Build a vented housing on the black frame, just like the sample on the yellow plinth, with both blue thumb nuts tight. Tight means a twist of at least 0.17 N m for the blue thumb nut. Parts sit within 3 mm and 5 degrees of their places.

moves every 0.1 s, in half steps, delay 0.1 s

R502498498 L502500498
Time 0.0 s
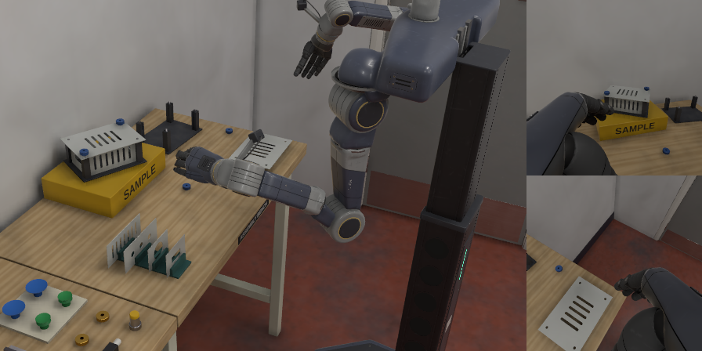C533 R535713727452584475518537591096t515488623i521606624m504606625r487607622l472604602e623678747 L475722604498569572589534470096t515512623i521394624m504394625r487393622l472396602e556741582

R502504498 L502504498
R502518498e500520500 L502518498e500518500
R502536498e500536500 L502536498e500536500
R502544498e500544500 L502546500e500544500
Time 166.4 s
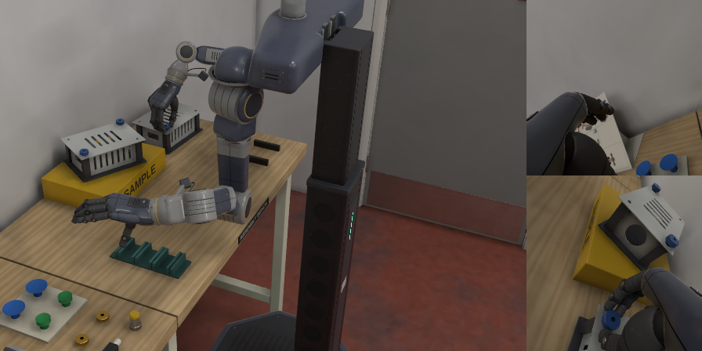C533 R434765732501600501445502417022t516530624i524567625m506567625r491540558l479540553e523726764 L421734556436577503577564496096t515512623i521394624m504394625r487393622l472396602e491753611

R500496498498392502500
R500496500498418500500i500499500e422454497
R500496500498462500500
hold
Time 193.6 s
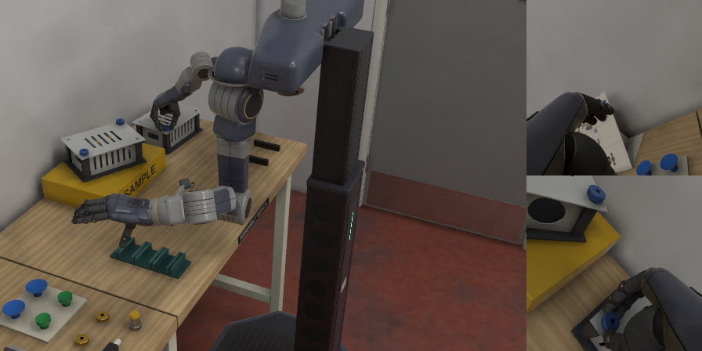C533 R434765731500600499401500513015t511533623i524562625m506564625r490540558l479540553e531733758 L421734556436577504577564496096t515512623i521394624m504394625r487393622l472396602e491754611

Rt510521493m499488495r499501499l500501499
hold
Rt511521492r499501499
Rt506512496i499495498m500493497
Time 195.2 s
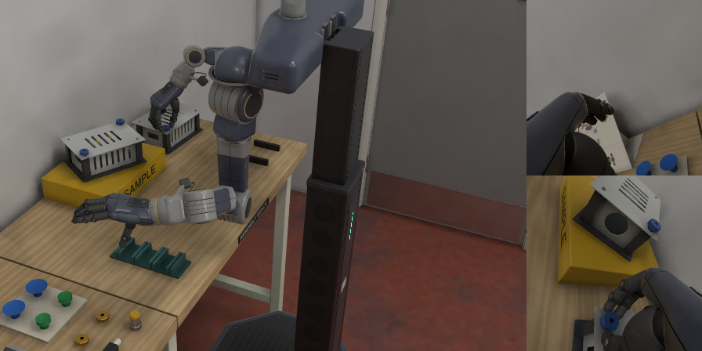C533 R434765732500600500418501443021t512530624i524565625m506565625r491541558l478540553e528720769 L421734556436577503577564496096t515512623i521394624m504394625r487393622l472396602e491753611

R504500500500502500500t502506498i499496499m500498498r500500502
R504500500500504500500t502516494i499491498m500493496r500500498l500500498
R502500498500504500500t502517494i499490498m500492496r500500497
R502498498500514500500m500491497l501500497e504498502
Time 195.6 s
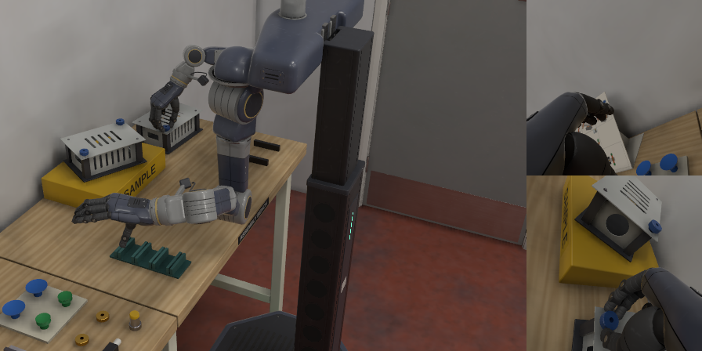C533 R434765732500600500419500441017t514532624i524565625m506564625r490540565l479539559e528720769 L421734556436577503577564496096t515512623i521394624m504394625r487393622l472396602e491753611

R502498498500536500500i499490498r500500497l501501498
R502498498500552500500t502517494m500491496r500500497l501501498
R504498498500556500500l500500498
R502500500502556500500i498493497m499490496r500500497l500500498
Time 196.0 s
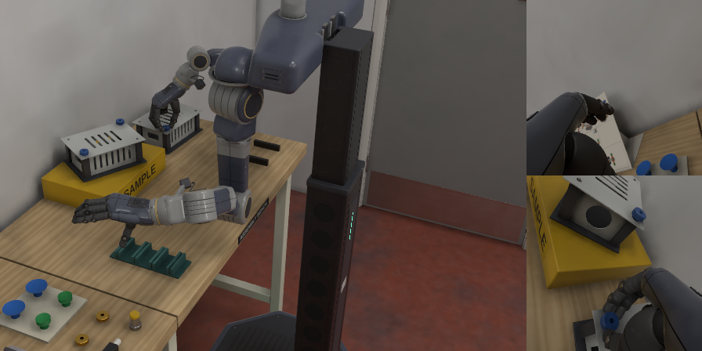C533 R434765732500600500407500462016t511532623i524563625m507564625r490540561l479540556e531722768 L421734556436577504577564496096t515512623i521394624m504394625r487393622l472396602e491754611

R502500500502558500500t507519494i498492497m499488495l500500498
R502498500500558500500t510521493i498491497m499486495r500501497l500501498
R502498500500558500500t512522492i497490497m499486494l500501498
R502498498500546500500i497489496
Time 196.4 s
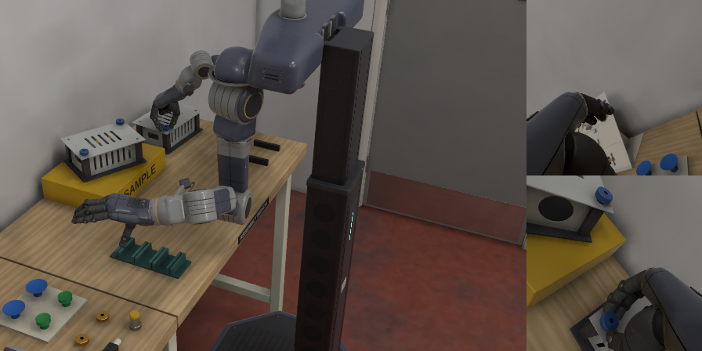C533 R434765732500600500400500510013t507535623i525563625m507563625r490541558l479541553e531730762 L421734556436577503577564496096t515512623i521394624m504394625r487393622l472396602e491754611

R504498496500524500500t513521492i497488496r500501499l500501499
Rm500491496l500501499
Ri497486495m500494498r500501499
R502498492
R502498492500496500500t507511497i498492498m500497499
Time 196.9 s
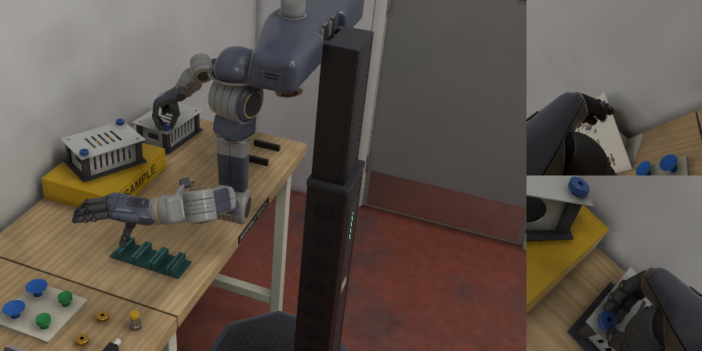C533 R434765733500600500404500526010t508536622i524564625m506559623r490542557l478542551e530734757 L421734557436577503577564496096t515512623i521394624m504394625r487393622l472396602e491754611

R502498492500490500500t501501500i500499500m500499500e498488512
R502498492500484498500t500499500i500501500m500501500r500500501e500484516
R502498492500482498500t500498500i500502500m500502500
R502492494500484500500t501497499i500503499m500503499
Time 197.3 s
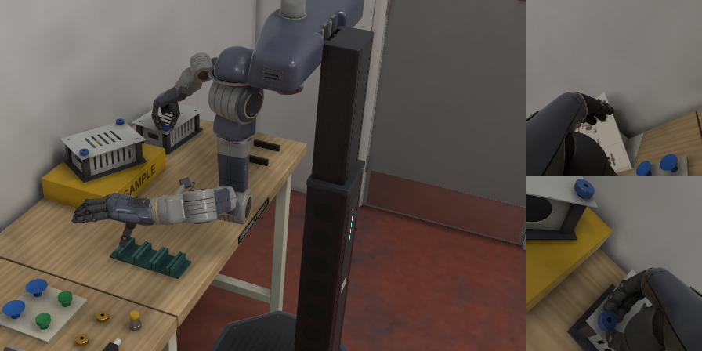C533 R434765733500600500402500521013t507534623i524565626m506560624r490542556l478542551e530732759 L421734556436577503577564496096t515512623i521394624m504394625r487393622l472396602e491753611

R502478494t502492501i500507500m500508500r500499502l500499501
R502468494t505487501i500508499m500511500r500499504l500500503
R502466498t505490502i500504500m500510501l500499503
R502472500t505494501m500505501l501498506
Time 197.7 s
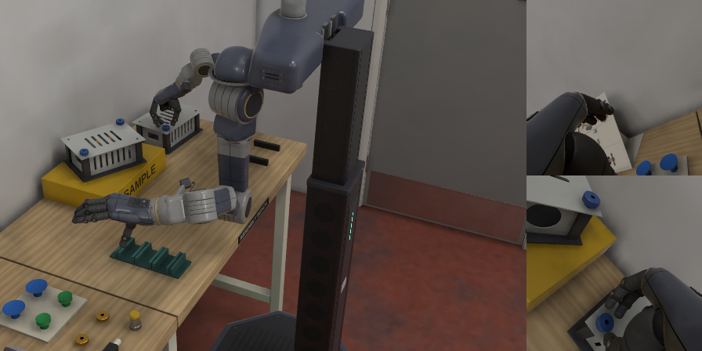C533 R434761732500600500401500514028t510527623i524572625m506568624r490541559l478541552e529730761 L421734556436577503577564496096t515512623i521394624m504394625r487393622l472396602e491753611

Rr500500502
R502496500r500500502l500500503
Rl500500502
Rr500500502
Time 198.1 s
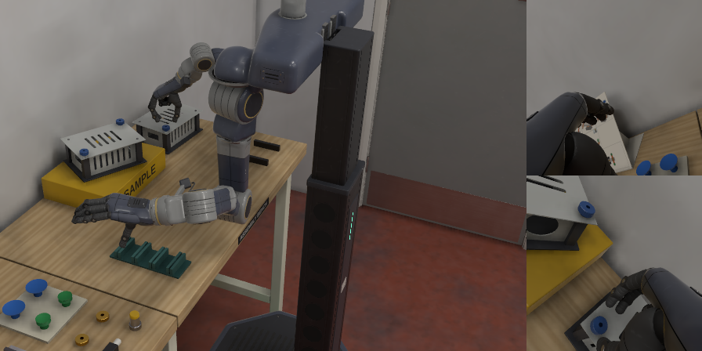C533 R434757732500600500401500514037t514521624i524573625m506573625r490541562l478540558e528729762 L421734556436577503577564496096t515512623i521394624m504394625r487393622l472396602e491753611

hold
Rr500500502
R502498500r500500502
Rl500500501
R502498500r500499501
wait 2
R518466494502502514500t501492500i499508500m500508500
R534432487504504528500t501484500i499516500m500516500e548510493
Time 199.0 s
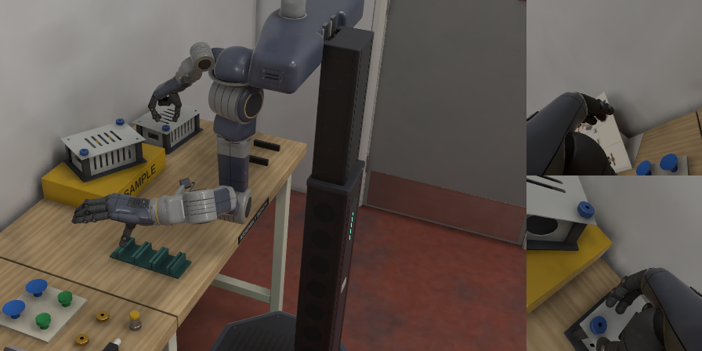C533 R435757732500600500401500514037t514521624i524573625m506573625r490540566l478539560e528729762 L421734556436577504577564496096t515512623i521394624m504394625r487393622l472396602e491753611

R540420483507506534500t500480500i500520500m500520500e552512489
R536426485505506532500t500485500i500514500
R522454492502504518500
hold
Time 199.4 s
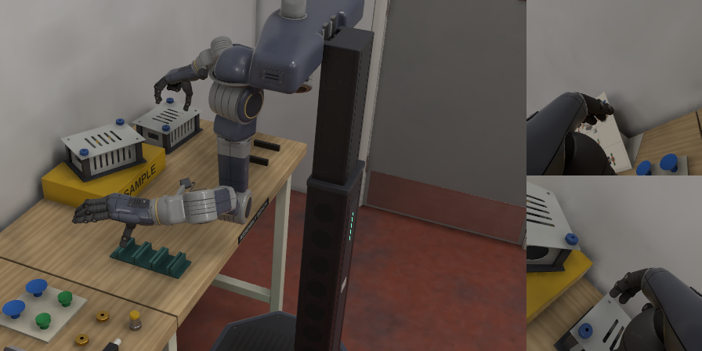C533 R440743729480598504404479517071t515504624i524590625m506590625r490540566l478539560e539732760 L421734556436577504576564496096t515512623i521394624m504394625r487393622l472396602e491753611

hold
hold
hold
R504498498
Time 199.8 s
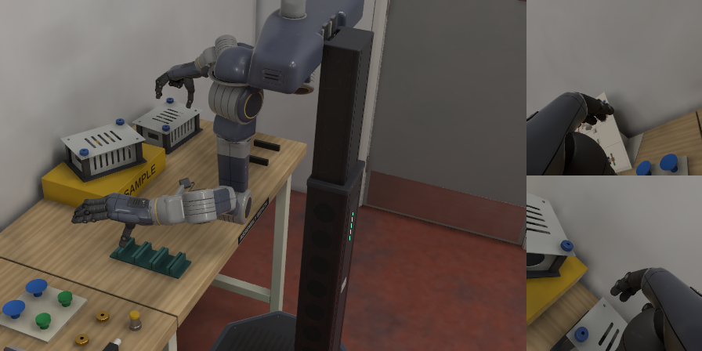C533 R441740729475597505405475518080t515499624i524594625m506594625r490540566l478539560e539732759 L421734556436577503577564496096t515512623i521394624m504394625r487393622l472396602e491753611

hold
hold
hold
hold
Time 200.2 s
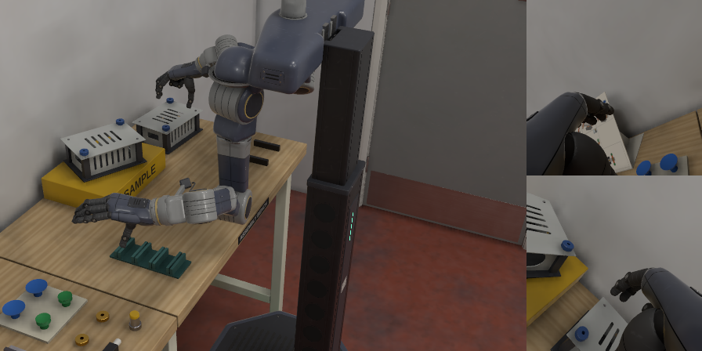C533 R442739729475597505405475518080t515499624i524594625m506594625r490540566l478539560e539732759 L421734556436577503577564496096t515512623i521394624m504394625r487393622l472396602e491753611

hold
hold
hold
hold
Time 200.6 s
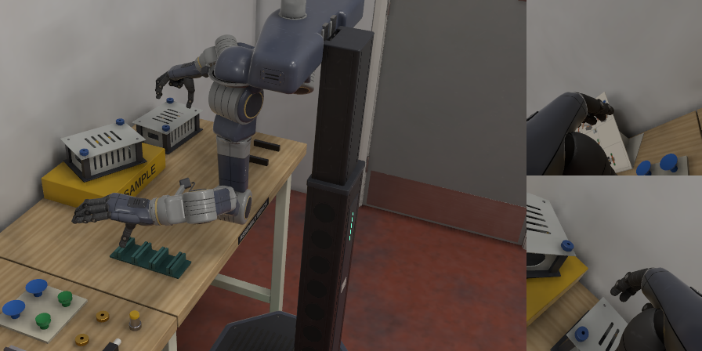C533 R441740729475597505405475518080t515499624i524594625m506594625r490540566l478539560e539732759 L421734556436577504577564496096t515512623i521394624m504394625r487393622l472396602e491753611

hold
hold
hold
hold
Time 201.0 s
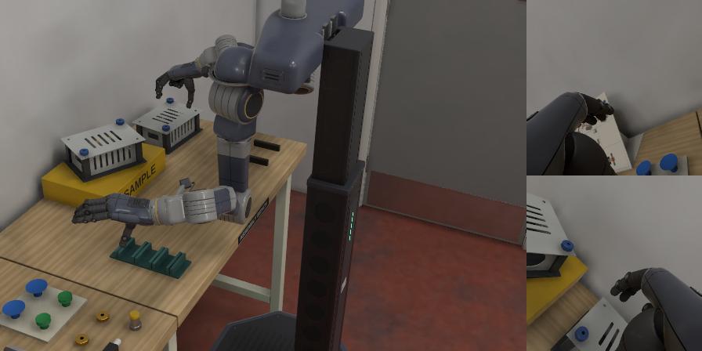C533 R442740729475597505405475518080t515499624i524594625m506594625r490540566l478539560e539732759 L421734556436577504577564496096t515512623i521394624m504394625r487393622l472396602e491753611

done
